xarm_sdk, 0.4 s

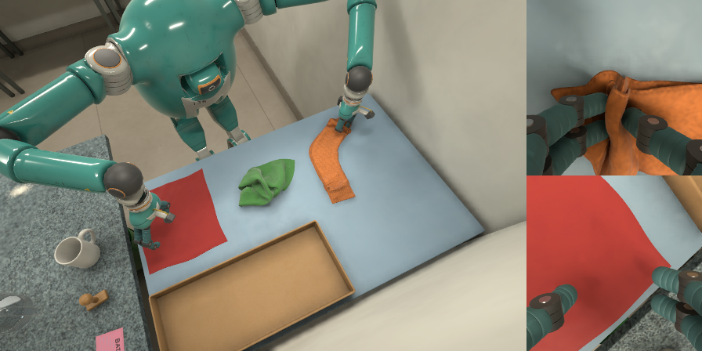R 477 -371 125, 12 -15 -98, 58 -79 19, 56, tips 0 -37 146, 12 36 147, -12 36 147. L 497 333 20, -1 3 -100, 26 -96 -4, 8, tips 0 14 145, 12 -12 147, -12 -10 147. Base. Camera 826 -230 833, -39 23 -89, 60 80 -5
right.set_servo_cartesian([477.2, -371.2, 124.8, 168.9, -0.5, 36.2])
right.set_gripper_position(378)
right.move_thumb(0.0, -37.0, 145.7)
right.move_index(11.5, 36.3, 146.9)
right.move_middle(-11.5, 35.9, 146.7)
left.set_servo_cartesian([497.4, 332.6, 19.6, -177.9, 0.1, 15.1])
left.set_gripper_position(52)
left.move_thumb(0.0, 14.0, 145.4)
left.move_index(11.5, -11.8, 146.8)
left.move_middle(-11.5, -10.0, 146.6)
base.move(0.0, 0.0, 0.0)

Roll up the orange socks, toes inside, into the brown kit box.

right.set_servo_cartesian([477.4, -371.2, 124.7, 168.9, -0.4, 36.2])
right.set_gripper_position(380)
right.move_thumb(0.0, -37.6, 145.7)
right.move_index(11.5, 36.4, 146.8)
right.move_middle(-11.5, 36.0, 146.6)
left.set_servo_cartesian([496.8, 332.9, 15.7, -177.8, 0.2, 15.0])
left.set_gripper_position(0)
left.move_thumb(0.0, 12.0, 145.6)
left.move_index(11.5, -2.9, 146.3)
left.move_middle(-11.5, -2.0, 146.1)
base.move(0.1, 0.2, 0.0)
